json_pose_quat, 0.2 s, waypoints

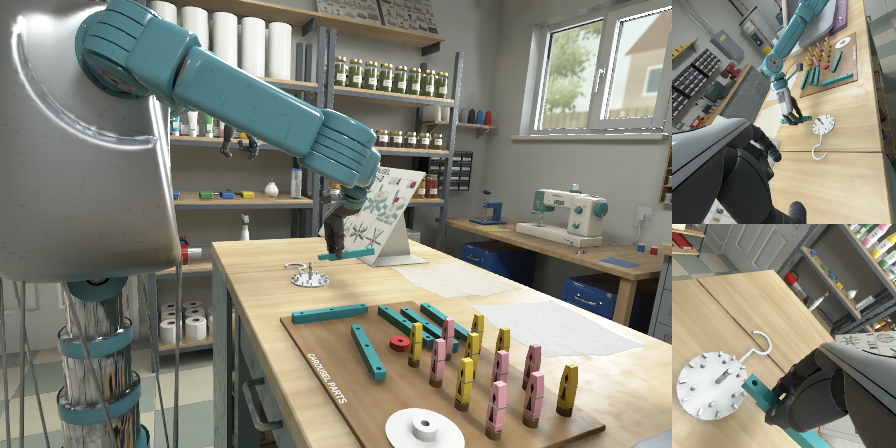R 497 -130 71, 4 -7 -100, 23 97 -6, 11, tips 15 35 126, 22 61 128, 3 60 128. L 382 172 276, 0 0 -100, -49 87 0, 36, tips 15 -12 112, 15 -82 113, 6 -44 74. Base. Camera -95 -855 316, 62 76 -19, 78 -62 5
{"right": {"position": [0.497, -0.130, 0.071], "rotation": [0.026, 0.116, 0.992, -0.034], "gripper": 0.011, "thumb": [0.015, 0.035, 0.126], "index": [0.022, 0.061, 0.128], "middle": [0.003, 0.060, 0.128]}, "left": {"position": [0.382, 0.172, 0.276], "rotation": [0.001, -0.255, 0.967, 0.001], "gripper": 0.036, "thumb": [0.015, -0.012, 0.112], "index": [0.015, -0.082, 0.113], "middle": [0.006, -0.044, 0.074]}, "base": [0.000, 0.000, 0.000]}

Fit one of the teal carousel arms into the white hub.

{"right": {"position": [0.497, -0.130, 0.050], "rotation": [0.031, 0.112, 0.993, -0.036], "gripper": 0.000, "thumb": [0.015, 0.051, 0.121], "index": [0.021, 0.052, 0.125], "middle": [0.004, 0.052, 0.125]}, "left": {"thumb": [0.014, -0.011, 0.112], "middle": [0.006, -0.044, 0.075]}}
